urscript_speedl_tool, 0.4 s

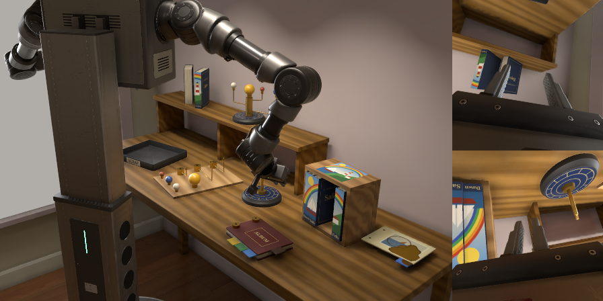R 181 655 1453, 41 66 63, -84 0 54, 16. L -415 464 2051, 48 64 59, -77 0 63, 59. Base. Camera 788, 0 35 94, 100 0 0

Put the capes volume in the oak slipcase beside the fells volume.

speedl(in_tool([-0.117, 0.214, 0.042, -0.37, -0.02, -0.34]), a=5) # right
rq_move(218) # right
speedl(in_tool([0.000, 0.000, 0.000, 0.00, 0.00, 0.00]), a=5) # left
rq_move(118) # left
set_base([0.000, 0.000, 0.000])
